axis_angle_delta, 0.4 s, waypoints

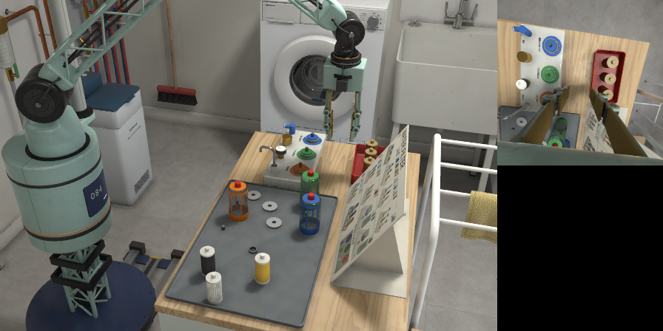R 874 301 162, 2 1 -100, 100 -1 2, 58. Base. Camera 1035 -1215 1035, -25 79 -55, 96 29 -2

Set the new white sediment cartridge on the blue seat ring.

position: -9.5 -3.5 1.7; rotation: -0.14 0.99 0.06 1.2
base: 0.0 0.0 0.0
